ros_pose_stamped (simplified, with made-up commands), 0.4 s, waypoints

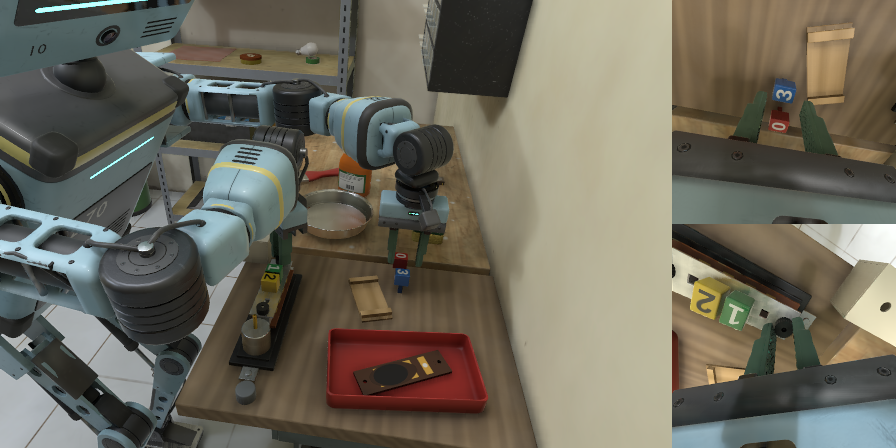R 435 25 69, -1 -1 -100, -72 69 0, 20. L 659 61 84, 0 0 -100, -100 -9 0, 39. Base. Camera 655 -587 563, -16 82 -55, 97 22 4
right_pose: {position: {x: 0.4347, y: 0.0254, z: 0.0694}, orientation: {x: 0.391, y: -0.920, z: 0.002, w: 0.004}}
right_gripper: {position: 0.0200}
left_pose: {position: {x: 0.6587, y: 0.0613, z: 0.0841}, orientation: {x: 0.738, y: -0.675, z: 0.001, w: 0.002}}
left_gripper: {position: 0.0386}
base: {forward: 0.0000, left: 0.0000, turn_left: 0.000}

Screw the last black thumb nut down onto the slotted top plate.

right_pose: {position: {x: 0.4343, y: 0.0253, z: 0.0692}, orientation: {x: 0.001, y: -1.000, z: 0.001, w: 0.003}}
right_gripper: {position: 0.0154}
left_pose: {position: {x: 0.6583, y: 0.0611, z: 0.0841}, orientation: {x: 0.737, y: -0.676, z: 0.002, w: -0.001}}
base: {forward: -0.0003, left: -0.0001, turn_left: 0.000}
